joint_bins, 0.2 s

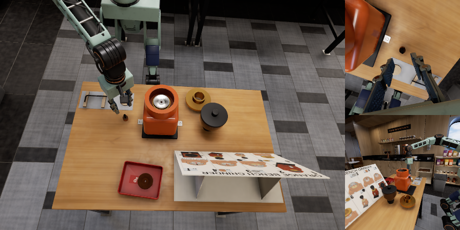R joints 35 64 70 86 -62 75 2, 590 42 119, 0 -1 -100, 64 -77 1, 44. Torso joints 316. Base. Camera 1004 183 850, -46 6 -89, -1 100 8

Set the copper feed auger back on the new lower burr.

126 134 121 130 122 119 131 82 128 128 128 128
